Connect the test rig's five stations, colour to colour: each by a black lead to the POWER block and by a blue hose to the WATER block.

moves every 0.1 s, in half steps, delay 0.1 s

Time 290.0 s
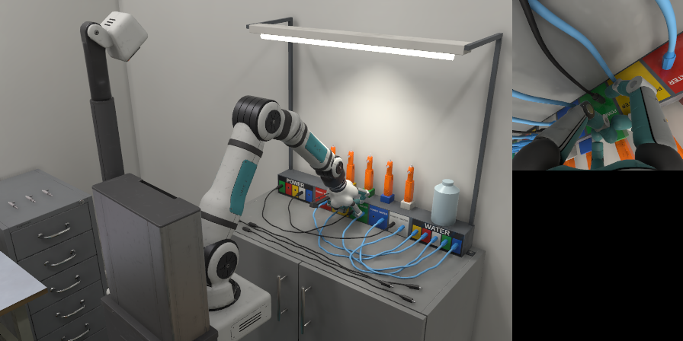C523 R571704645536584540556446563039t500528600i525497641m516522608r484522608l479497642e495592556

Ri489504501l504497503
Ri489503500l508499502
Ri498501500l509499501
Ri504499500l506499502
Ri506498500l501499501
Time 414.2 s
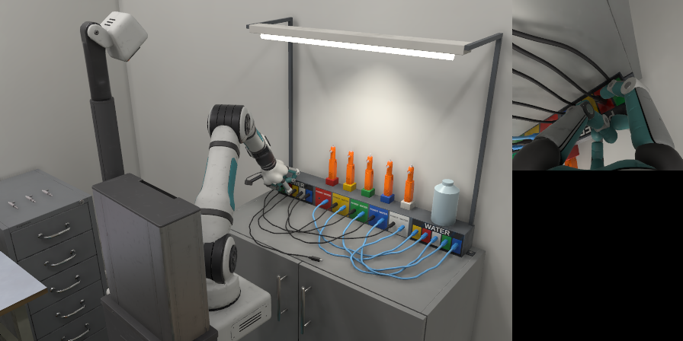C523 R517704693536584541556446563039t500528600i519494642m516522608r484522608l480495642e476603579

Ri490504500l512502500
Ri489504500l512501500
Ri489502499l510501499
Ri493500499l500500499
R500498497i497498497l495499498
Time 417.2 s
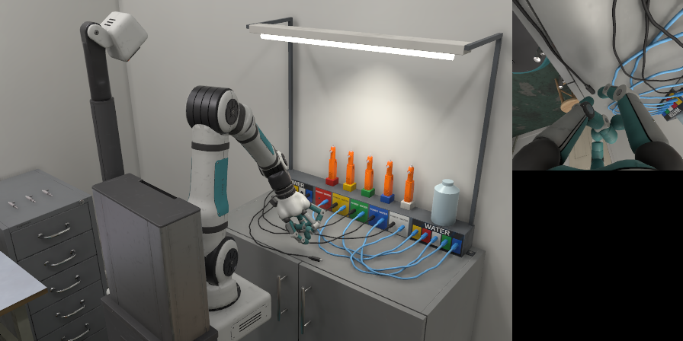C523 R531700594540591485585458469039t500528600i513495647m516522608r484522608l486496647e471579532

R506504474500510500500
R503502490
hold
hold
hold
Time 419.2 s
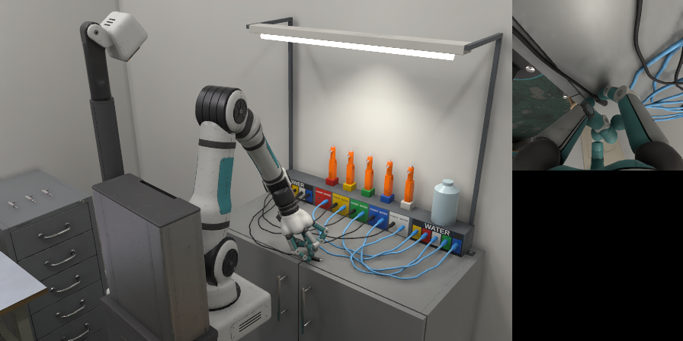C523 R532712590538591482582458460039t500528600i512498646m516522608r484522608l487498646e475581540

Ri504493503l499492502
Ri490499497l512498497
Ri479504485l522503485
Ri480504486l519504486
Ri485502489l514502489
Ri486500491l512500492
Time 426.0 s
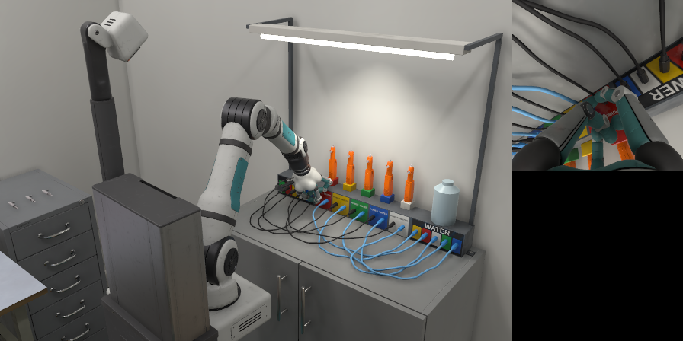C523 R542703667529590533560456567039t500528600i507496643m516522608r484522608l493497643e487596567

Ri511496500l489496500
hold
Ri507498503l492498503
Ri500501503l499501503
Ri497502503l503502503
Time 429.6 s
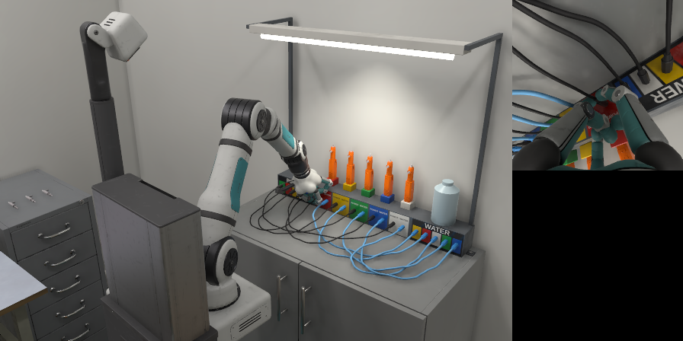C523 R543705669532587536558451565038t500528600i509496644m516521608r484522608l492496643e487596568

R513496513507500495500
R514496514507500495500
R516494515507500495500
R516496515
hold
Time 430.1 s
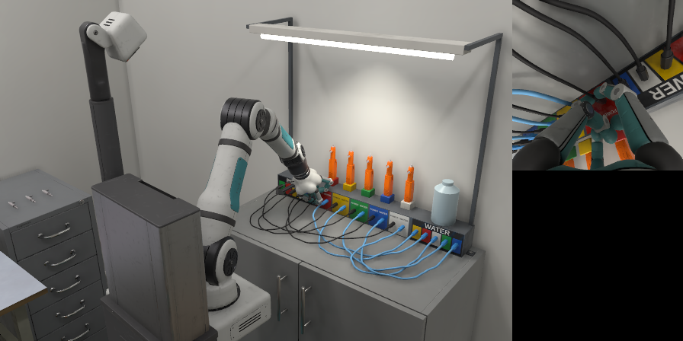C523 R544704670536585539556447563038t500528600i509491645m516521608r484521608l492491643e487596568

hold
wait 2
R508500509
R503504503
R500506497
R498506496i477510483l521509483
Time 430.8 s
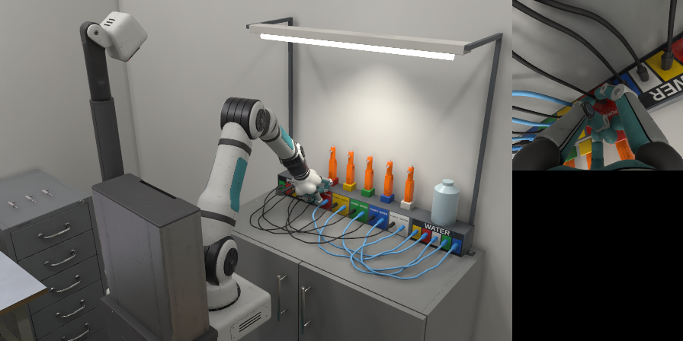C523 R544705669536584540556446563039t500528600i510494644m516522608r484522608l492494643e486596567

R500504497i477507483l521506484
Ri477505483l521503484
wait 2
Ri511497500l488496501
Rl489497500
Ri511497500l489497500
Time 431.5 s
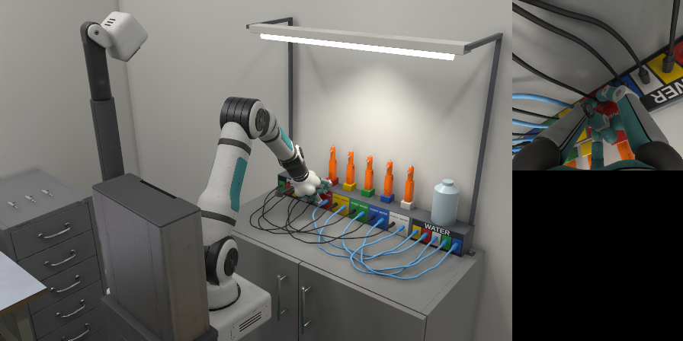C523 R543705669536584540556446563039t500528600i512496643m516522608r484522608l491496641e486596567

Rl486497501
Ri499500500l483496505
Ri496501501l491498506
Ri496501502l501501504
Ri497501502l507503501
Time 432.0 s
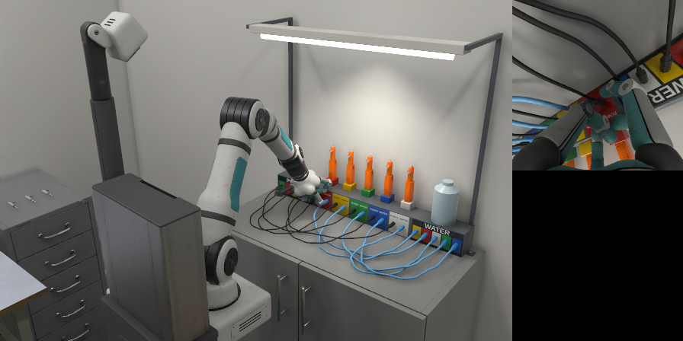C523 R543705669536584540556446562039t500528600i517494644m516522608r484522608l486495640e486596567

Rl507502501
Rl500500504
Rl496499505
Rl490497507
R498498499l486496507
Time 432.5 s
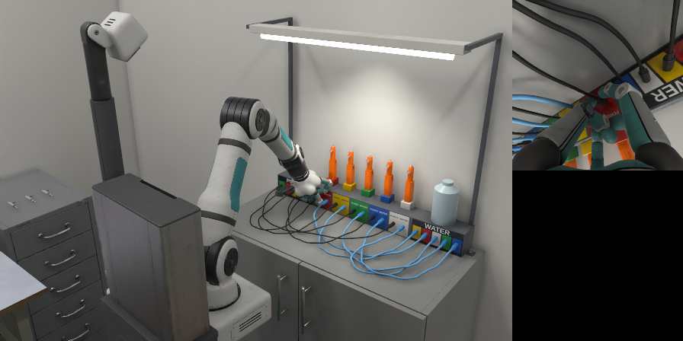C523 R543705669536584540556446562039t500528600i515495646m516522608r484522608l491496644e486595567

R495482491499498502500l485497505
R489462476496498505500l492499502
R480448448495500506500i499501501l502501499
R478446423493500505500l507502497
R485448401493500505500l507502497
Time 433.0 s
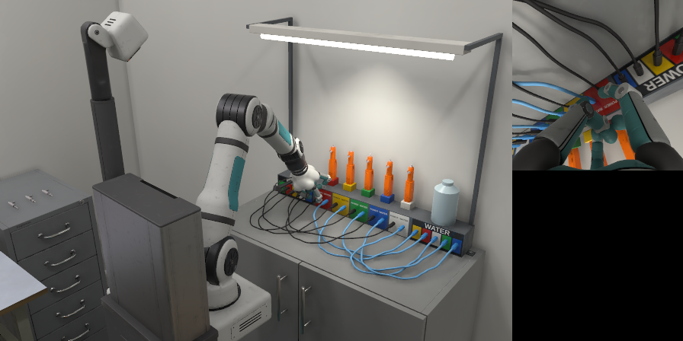C523 R540696661534586538558449564039t500528600i514495646m516522608r484522608l481494649e482588556

R501452388
R527458383497500503500
R552466385l501500500
R566472389
R567476395
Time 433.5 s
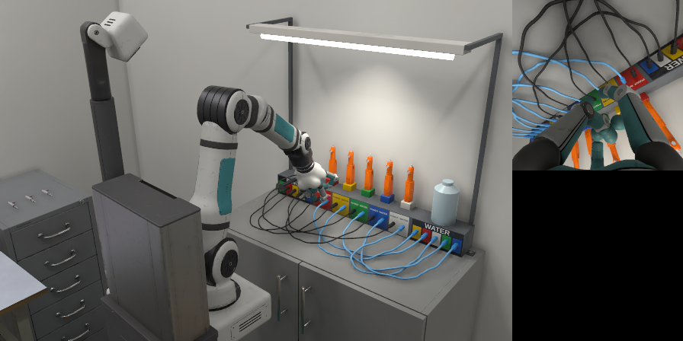C523 R544685634531588536559452566039t500528600i514496646m516522608r484522608l486496646e476581537

R560480407
R551482421
R539488442
R526492462
R514498480
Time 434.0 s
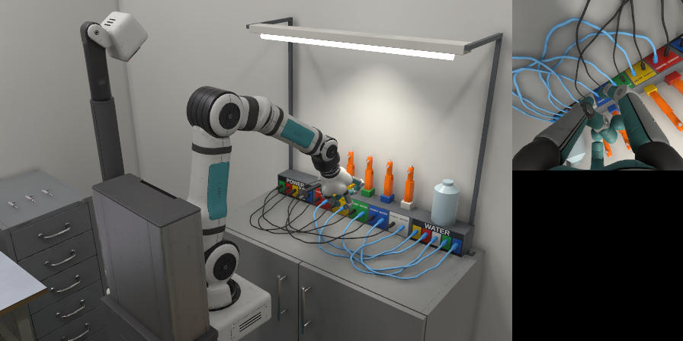C523 R559679610531588536559453566039t500528600i514496646m516522608r484522608l486496647e473579526

R503500493
hold
hold
hold
hold
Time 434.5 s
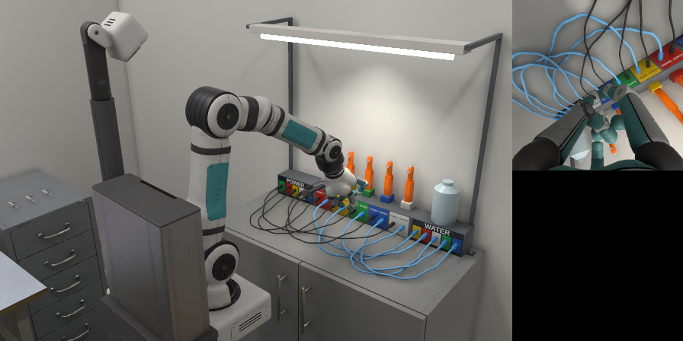C523 R561679608531588535559453566039t500528600i514496646m516522608r484522608l486496647e472579526

R500502500
R500504500
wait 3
Ri511496500l489496500
Ri512496500l488496500
Ri526491508l474491507
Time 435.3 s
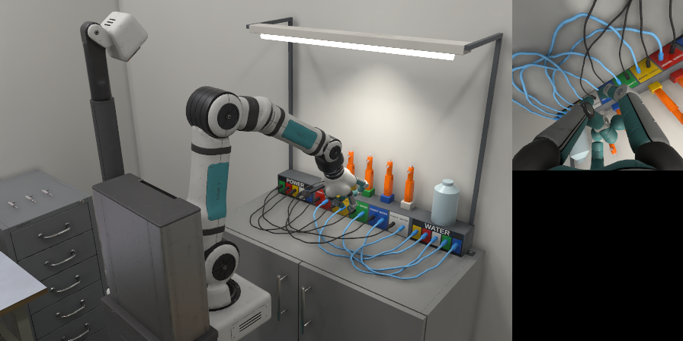C523 R561679608531588535559453566039t500528600i515495646m516522608r484522608l485495647e472579526

Ri526492506l474491506
Ri526491504l474491504
Ri527491501l473491501
Ri527491499l473491499
Ri527491496l473491496
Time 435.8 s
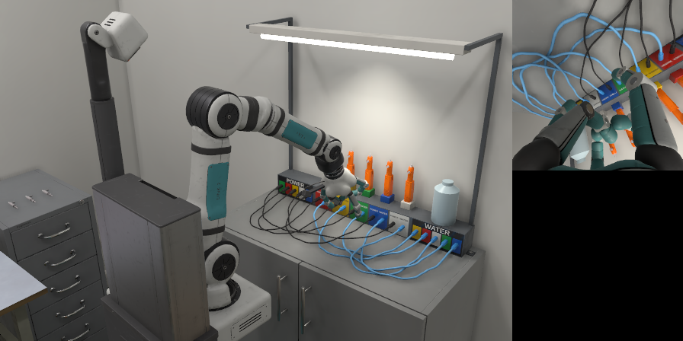C523 R561679608531588535559453566039t500528600i555482653m516522608r484522608l444482653e472579526

Ri525492493l474492494
Ri518494494
hold
hold
hold
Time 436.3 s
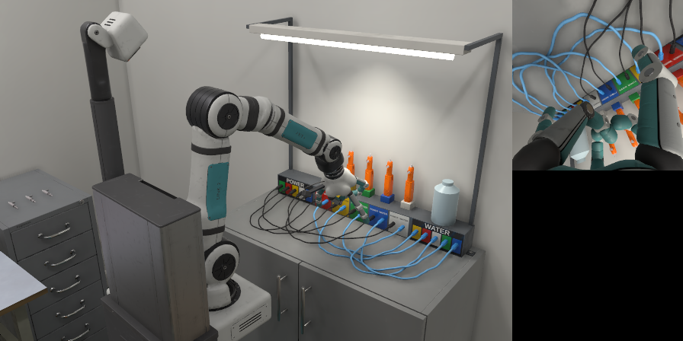C523 R561679608531588535559453566039t500528600i584473647m516522608r484522608l415472648e472579526

Ri501500500
hold
hold
hold
hold
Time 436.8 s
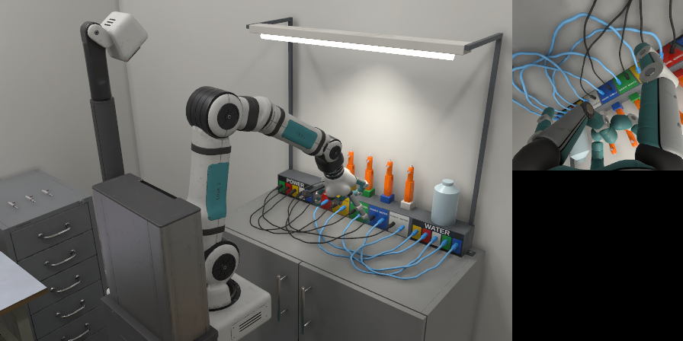C523 R561679608531588535559453566039t500528600i586472646m516522608r484522608l414472647e472579526

hold
hold
hold
hold
hold
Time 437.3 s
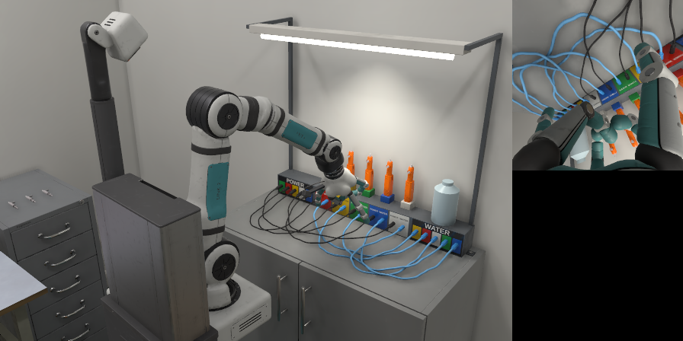C523 R561679608531588535559453566039t500528600i586472646m516522608r484522608l414472647e472579526

done
